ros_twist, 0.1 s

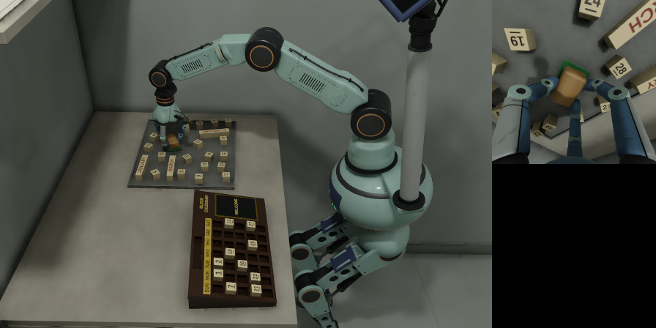R 596 -188 39, 1 -1 -100, 96 27 0, 39, tips 0 -36 149, 21 12 148, -19 14 147. Base. Camera 443 1186 960, -7 -80 -60, -100 7 2

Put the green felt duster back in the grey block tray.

twist: {linear: {x: 0.001, y: 0.002, z: -0.005}, angular: {x: 0.00, y: 0.00, z: 0.00}}
gripper: {position: 0.024}
thumb: {thumb_x: 0.000, thumb_y: 0.000, thumb_z: 0.000}
index: {index_x: 0.000, index_y: 0.000, index_z: 0.000}
middle: {middle_x: 0.000, middle_y: 0.000, middle_z: 0.000}
cmd_vel: {linear: {x: 0.000, y: 0.000}, angular: {z: 0.00}}
